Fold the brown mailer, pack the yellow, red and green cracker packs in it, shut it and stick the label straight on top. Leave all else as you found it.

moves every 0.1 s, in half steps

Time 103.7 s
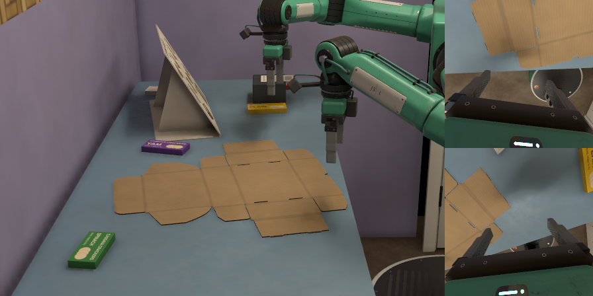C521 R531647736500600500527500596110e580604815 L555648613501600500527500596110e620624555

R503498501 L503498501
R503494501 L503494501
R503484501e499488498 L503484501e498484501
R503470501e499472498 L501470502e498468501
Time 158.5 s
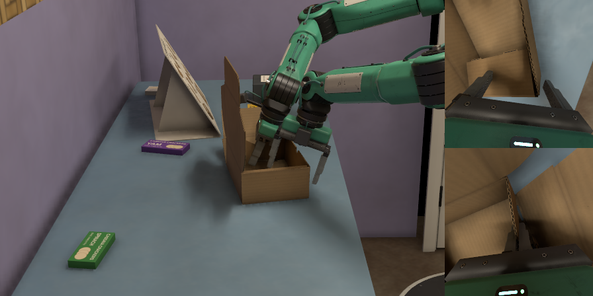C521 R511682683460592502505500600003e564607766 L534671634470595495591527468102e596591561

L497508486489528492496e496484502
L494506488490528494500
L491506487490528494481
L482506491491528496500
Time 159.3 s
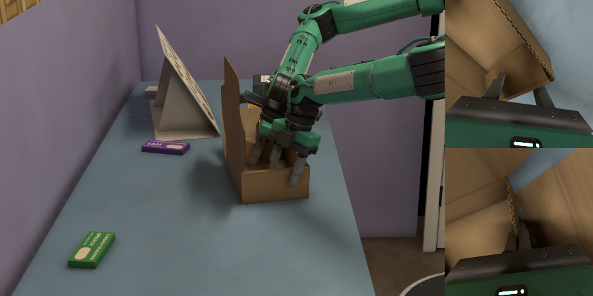C521 R511682683460592502505500600003e564607766 L527672631471596495570517430055e594588563

L481506499490532507496
L485506497491532509500
L485506497493532508495
L485506497493530508500e503496496
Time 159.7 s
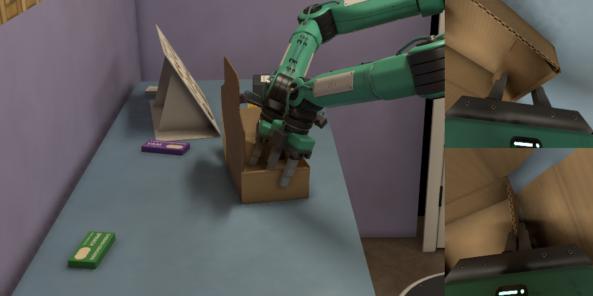C521 R511682683460592502506500600003e564607766 L523673630465594497550516415046e594587563

L483506498492530511495e500496500
L484506499492532511500e501492497
L484508499491532509495e503500496
L486506498491530509500e503500496
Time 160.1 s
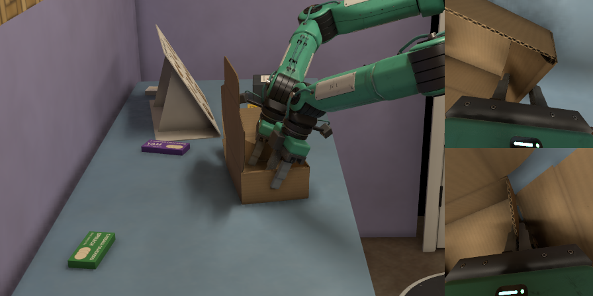C521 R511682683460592503506500600003e564607766 L520674630458591501528514405037e594586562

L486506498491528509491
L489516497484518504500
R505540502499500503500 L492522497479508499500
L497522495483502498500
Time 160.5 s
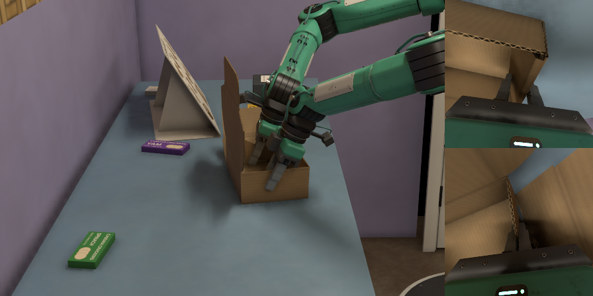C521 R511682683460592503506500600003e564607766 L518676629456590497514504401028e593586564

L501516488
hold
hold
L501506493499498498478
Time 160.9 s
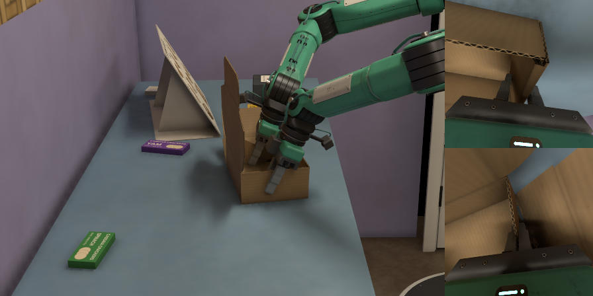C521 R511682683460592503506500600003e564607766 L518677629456590495513501401029e593586565

hold
hold
L502506495
hold
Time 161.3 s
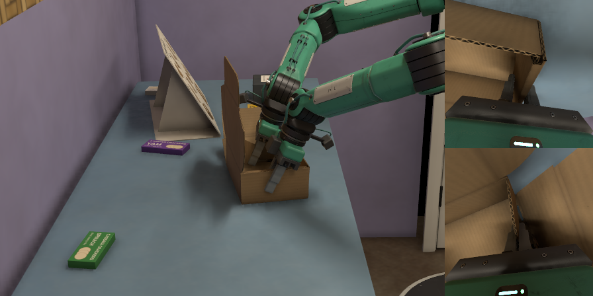C521 R511682683460592503506500600003e564607766 L519677628456590496514503401018e593586564

L502504499
L500502504
L500498504
L500496504502502499497
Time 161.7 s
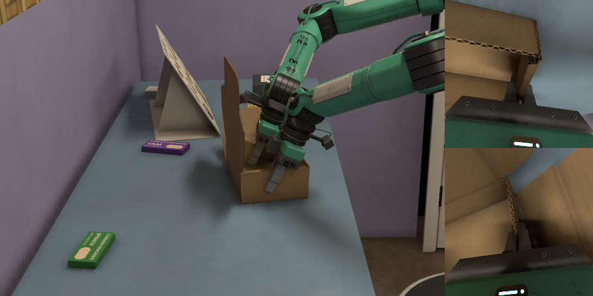C521 R511682683460592503506500600003e564607766 L519677627457590494515500401009e593586565

hold
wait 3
L499506507
L499516507
L498526505
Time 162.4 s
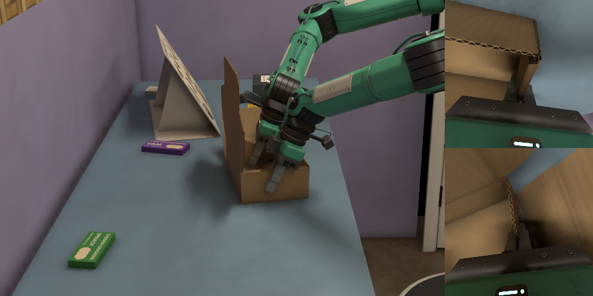C521 R511682683460592503506500600003e564607766 L519677627457590493515500401009e593586565

L498536505503500501500
L498546505
L500552504502500499504
L500558504
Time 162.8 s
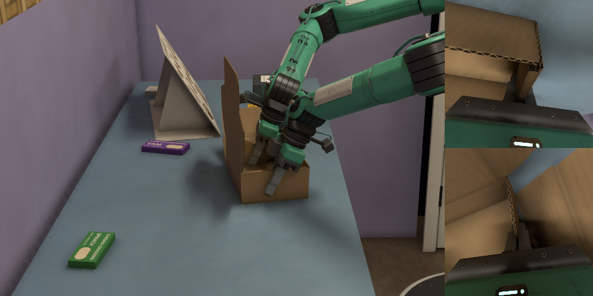C521 R511682683460592503506500600003e564607766 L519679627455589493515499401010e592587565

L501558506
hold
L498546505
hold
hold
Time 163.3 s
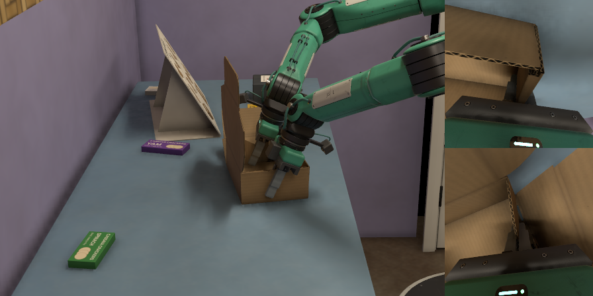C521 R511682683460592503506500600003e564607766 L519680627458591493515499401009e592588566

R504520500 L498532505
R502504499498500501513 L498520505
R502500499 L498518505
R502500499499500503500
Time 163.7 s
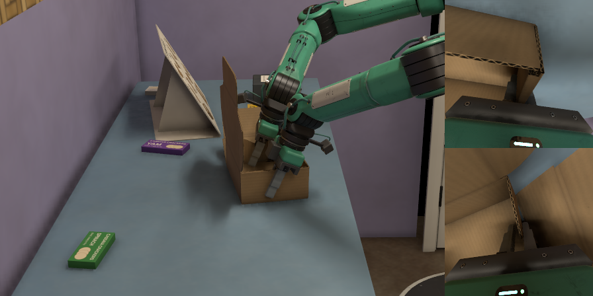C521 R511682683461592502506500600016e564607766 L519680627458591493515499401009e592588565

hold
R501498502
R501484502
R500466500 L497518504
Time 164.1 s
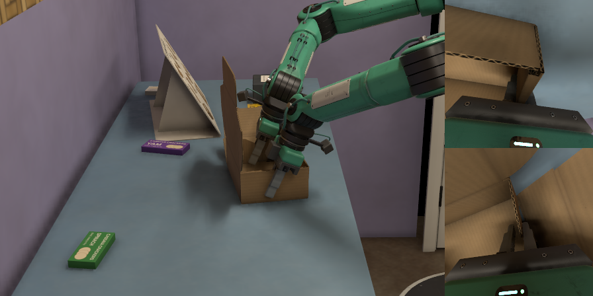C521 R511679683460591502506500600016e565607767 L519680627459591494514500401009e592588565

R500446500
R500432500e492464506
R500422500e492460506
R500422500e493462504
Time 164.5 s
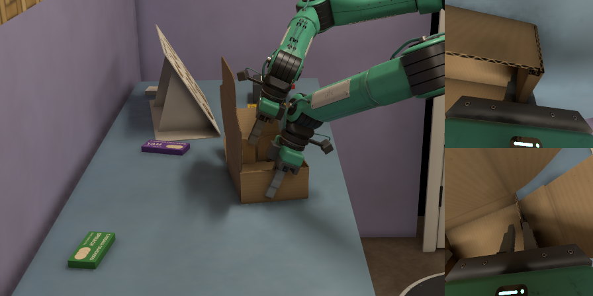C521 R511664683459591502506500600016e563600769 L519680627459591494514500401009e592588565

R500434500e496468505
R497446504500498500500e497472508
R495444521498496501500
R489440540496494502500
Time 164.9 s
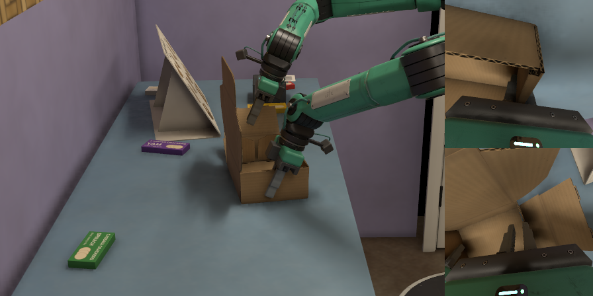C521 R511652685459591501504501600016e563593772 L519680627459591494514500401009e592588565

R482460566496490502500
R476486584496488505500
R476502596496488505500e538496582
R476502596496488505503e541492578
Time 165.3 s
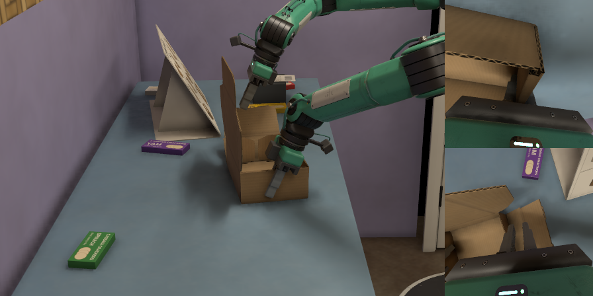C521 R506648703456590494496504600016e569591788 L519680627459591494514500401009e592588565

R475500594496488505500
R475506590496488505500
R479526576497490504500
R485546558497492504500
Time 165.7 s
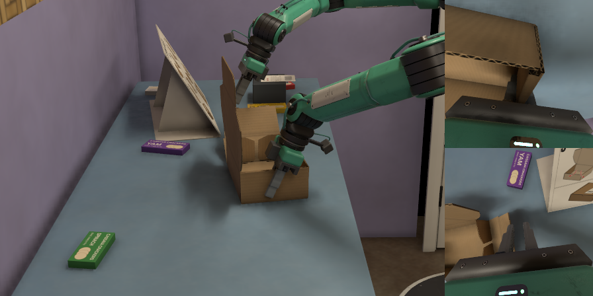C521 R501652720455588488487507599019e579591802 L519680627459591494514500401009e592588565

R493554531
R497548511498498501500
R499530498500498500500
hold
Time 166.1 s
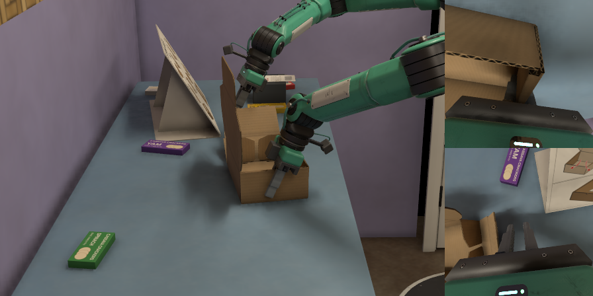C521 R500660723454588486485508599019e581595804 L519680627459591494514500401009e592588565

hold
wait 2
R503500501500502500500
R507502496497502499512e500498500
R510506468486502498500e497506495
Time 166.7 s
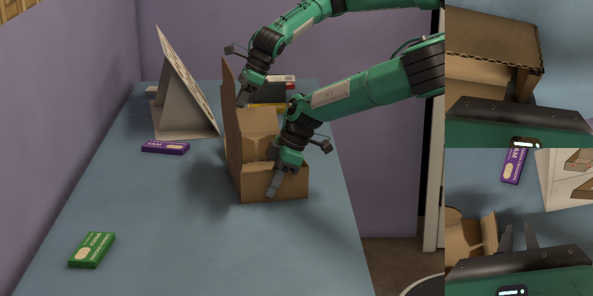C521 R501660722454588486486509599030e581595804 L519680627459591494514500401009e592588565

R511506435474500498535e494518488
R510504425472500499500e491522482
R510506427477500499524e485518476
R509504426478502500500
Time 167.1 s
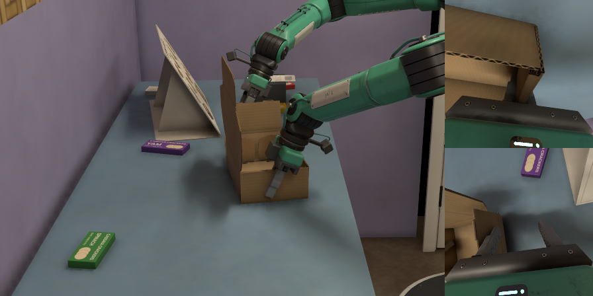C521 R503661707455584470487527595075e579598801 L519680627459591494514500401009e592588565

R512508419478502500507
R511516422482500500500
R510520427487500500478
R510516425
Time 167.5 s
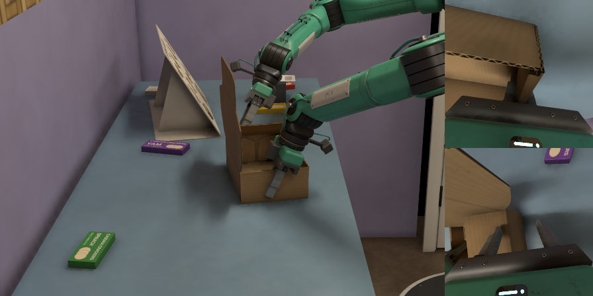C521 R505663694454580461488538592069e577604795 L519680627459591494514499401009e592588565

R512512424502498499493e468510442
R511518443512498498500e469504444 Le498508505
R502520474520498499500e477500456
R501520493521500501500e482498465
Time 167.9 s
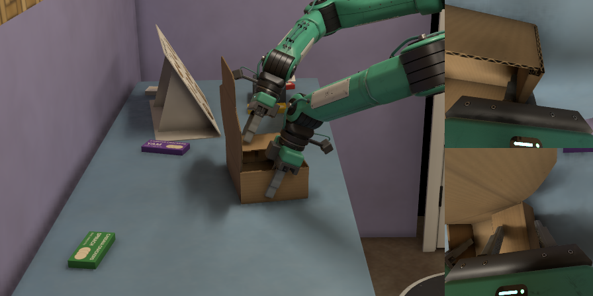C521 R507666682455583467487531594062e571606785 L519680627459591494514500401009e592587566

R499520498521500501500
R500522500522500502500
R501520502523498501496
R500520504523500501500
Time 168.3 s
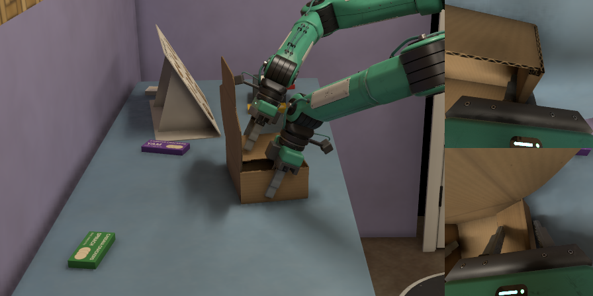C521 R507670682454587480486516598058e568605779 L519680627459591494514500401009e592587566

R498520505523500501481
R499528512523500501500
R498532514519500501500
R496526522512500501500
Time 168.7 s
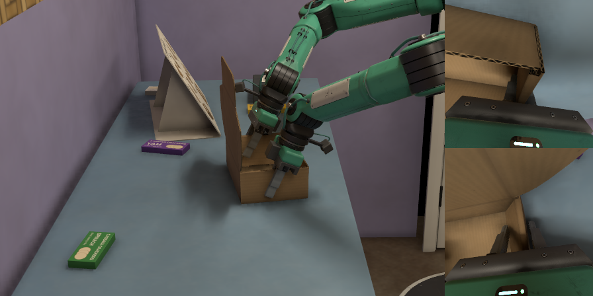C521 R507676685453588492486501599039e566605774 L519680627459591494514500401009e592587566

R497512524
R499502519
hold
hold
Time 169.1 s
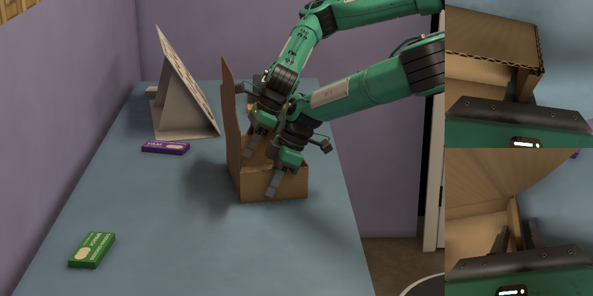C521 R506676687453588492486501599040e567606775 L519680628459591495514500401009e592587566

R498500505503502501467
hold
hold
R496502509
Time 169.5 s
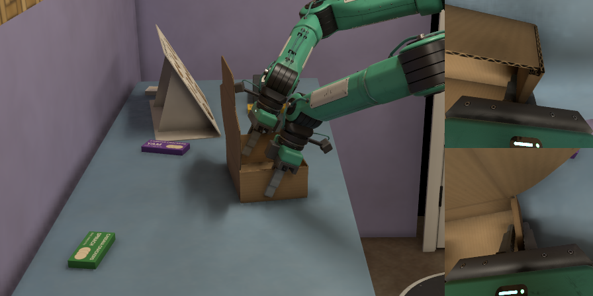C521 R506676687453588492487502599017e567605775 L519680628459591494514500401009e592587566

hold
R499502498
R499500498
R499496498
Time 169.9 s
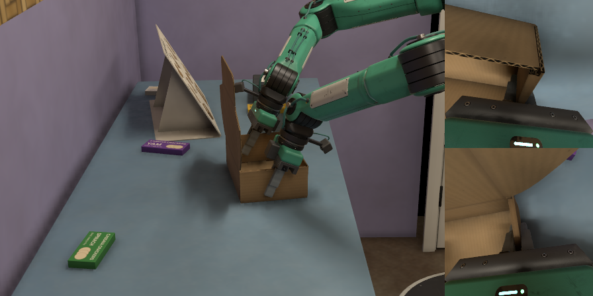C521 R506676688453588494487500599009e567605775 L519680628459591494514500401009e592587566

R499494498
hold
hold
hold
hold
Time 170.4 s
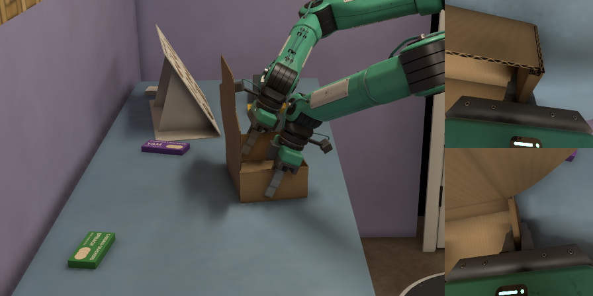C521 R506675688453588494486499599009e567605775 L519680628459591495514501401009e592587566

R502508499e499498498
R502518499
R502526499
R502534499
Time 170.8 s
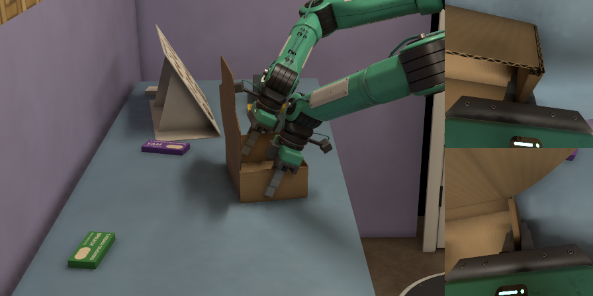C521 R506676688453588494486500599009e566604775 L519680628459591494514500401009e592587566

R502542499499500498500
R502548499
R502552499
R502552499
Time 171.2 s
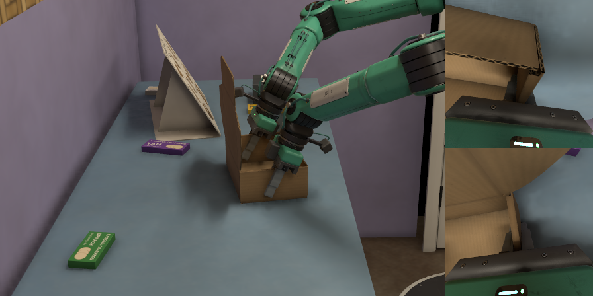C521 R506679688453588493486500599010e567606774 L519680628459591494514500401009e592587567

R502544499
hold
hold
R502540499499500503497
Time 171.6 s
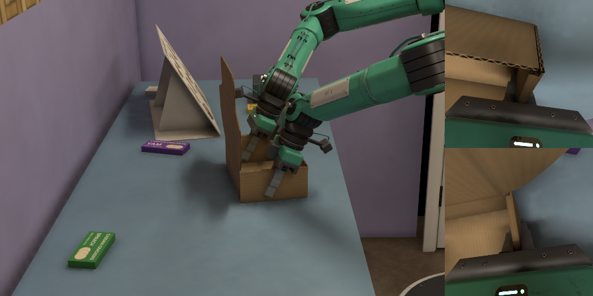C521 R506680688454588493486500599009e567607774 L519680628459591494514500401009e592587567

hold
hold
hold
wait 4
R502520499 L499508498502500504500
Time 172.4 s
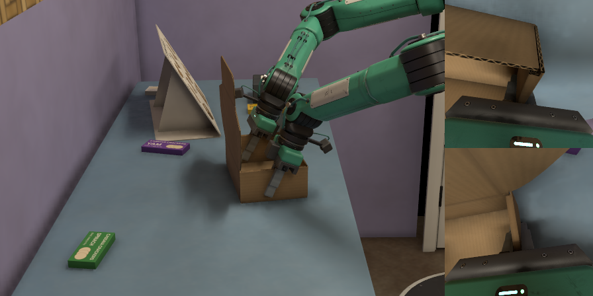C521 R506680688454588493486500599009e567607774 L519680628459591494514500401009e592587567

R502504499498500501519 L499500503501500502519
R502500499
L500500500501500502500
hold
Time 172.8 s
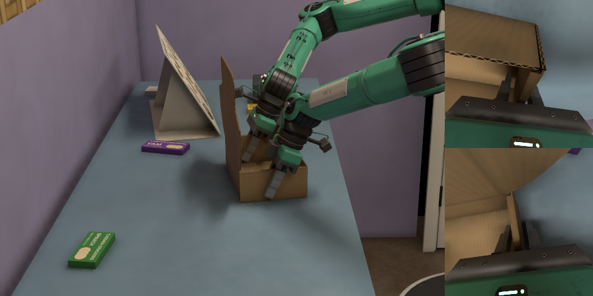C521 R506679687454589493486501599028e567607775 L518680629459591495514500401028e592587566

R503498501 L502498499
R503484501 L502484499
R502466499e496480500 L502466499
R502442499e493466504 L503444501
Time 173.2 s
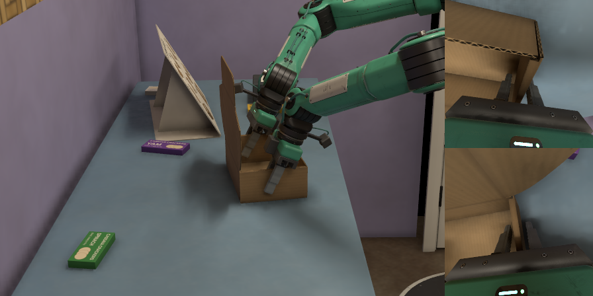C521 R506675687454588493486501599028e567605776 L518676628459591494514500401028e592585565

R503426501 L503428501
R503420501 L504422500
R502420499 L502420499502498499503
R503430501 L502430499504490500500
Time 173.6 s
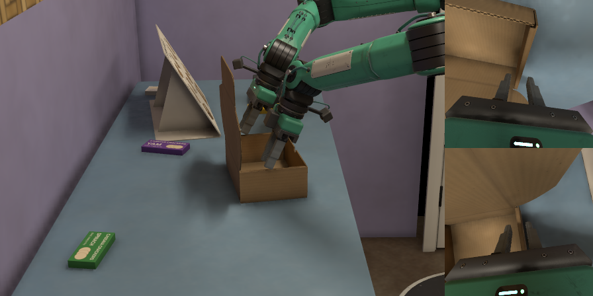C521 R506658687453588493486501599028e566597778 L518659628459591495516502401031e594577563

R503440510501502497505 L505440497509480500503e504474495
R511462544501502493500 L518458491515464499500e510480488
R517478579502502490508e524478560 L527470482520452499504e515492481
R521492602501504488500e534482575 L534486478520446499500
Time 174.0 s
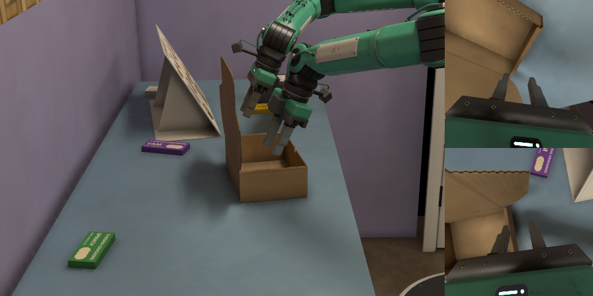C521 R508651699458591494488501599037e568592785 L522651626461592494542512410038e597572559

R523498605500504487505 L535490477520446499504
R523502605502504486500 L536494474521446498500
R523502605502502486504 L536494474521446498504
R522500603502502486500 L534494475520446499500
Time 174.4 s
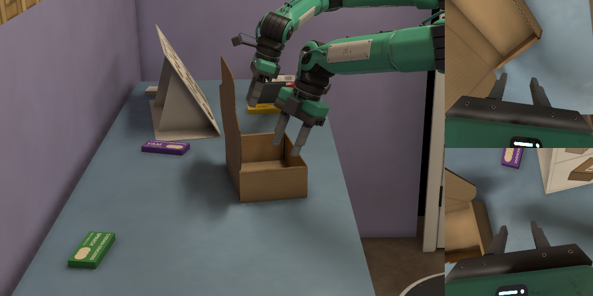C521 R512651718466594495490502599046e578590802 L528650621464593493570522432046e602574553

R523500605500504487504e548490558 L534492475520446499504
R523502605501504488500e553488558 L536492474521446501500
R521502606502504487504e553492554 L536492474522446500504
R523502605502504487500e549490547 L536494474521446498500
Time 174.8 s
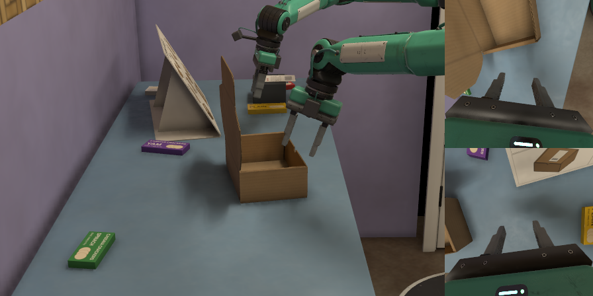C521 R516652741475597496492502600054e590588815 L535648616466594494590530469054e607575546

R522500603502504486504 L536494474520446499504
R522500603502504486500 L535492477520444499500
R523500605502504487504 L535492477520444499504
R523502605502502487500 L536492474517446498500e524502481
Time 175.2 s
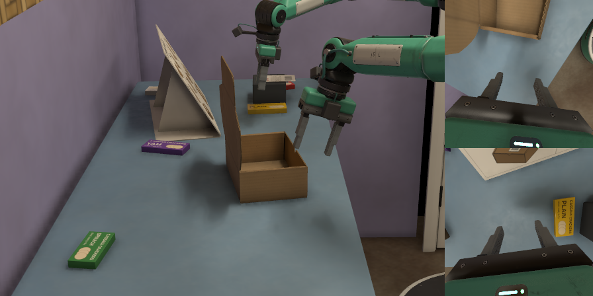C521 R521652766485599498496502600062e601586824 L543647611470595494594531516062e614578541

R523500605502502487505e524492517 L536494474517446498504e526500480
R522500603502504487500 L536494474517444498500
R522502603502504487504 L535494473514444497504
R522506599501504488500 L534490475514444497500
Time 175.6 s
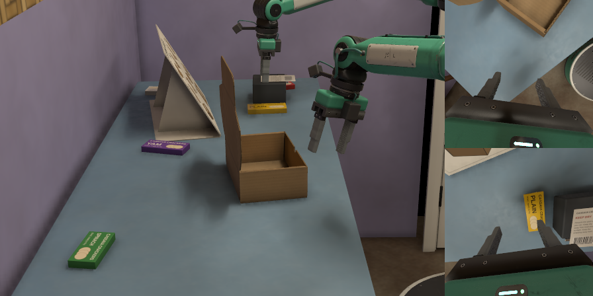C521 R526653788495600499498501600071e611584830 L550645606474596494579525555070e620578536

R520518586501504488500 L536492474514444497504
R513532554503502492500 L536494474515444499500
R505538518 L536492474515444499504e529502483
R502526499502500499500 L535494473514444497500e531500482
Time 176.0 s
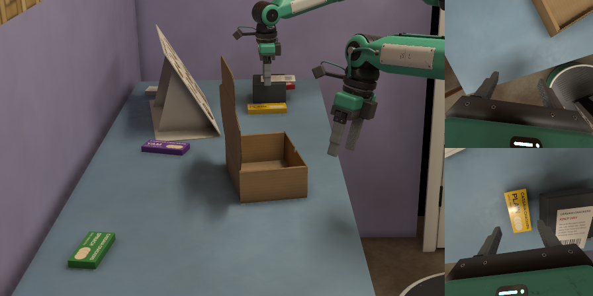C521 R528660797500600500499500600071e614585831 L558644601477597494550517585078e627580532

R501508497 L536494474514444497504e531502482
L537494476514444497500e532506483
L537492476513444500504e534502482
L533500476512444498500
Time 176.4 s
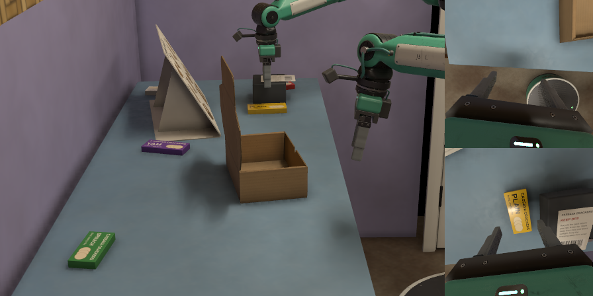C521 R528660797500600500499500600071e613585831 L565643596480598495512507599086e634580528

L530510480514448497500
R502498499 L518528486511458499500
L508540494506472499500
L504530498504486498500
